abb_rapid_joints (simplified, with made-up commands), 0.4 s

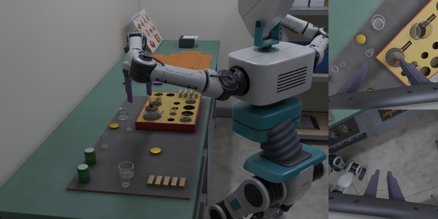R joints 98 70 -73 104 -81 113 22, 405 -377 183, 0 0 -100, 25 -97 0, 24. L joints 130 64 -119 97 -72 96 -141, 437 378 163, -1 0 -100, 14 -99 0, 98. Torso joints 271. Base. Camera -924 1153 802, 76 -50 -41, -56 -82 -3
T_ROB_R: MoveAbsJ [98.3,69.7,-72.7,104.2,-80.7,113.5,22.3], v10, fine, tool0;
T_ROB_R: g_MoveTo 23.5;
T_ROB_L: MoveAbsJ [129.9,63.8,-118.6,97.4,-72.1,96.3,-141.5], v10, fine, tool0;
T_ROB_L: g_MoveTo 98.2;
Set_torso [270.6];
Set_base [0.0,0.0,0.0];

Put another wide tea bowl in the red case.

T_ROB_R: MoveAbsJ [98.3,69.6,-72.7,104.0,-80.6,113.5,22.2], v10, fine, tool0;
T_ROB_L: MoveAbsJ [118.6,51.0,-120.9,75.9,-71.2,87.1,-142.1], v300, fine, tool0;
T_ROB_L: g_MoveTo 64.8;
Set_base [-0.3,0.0,0.0];
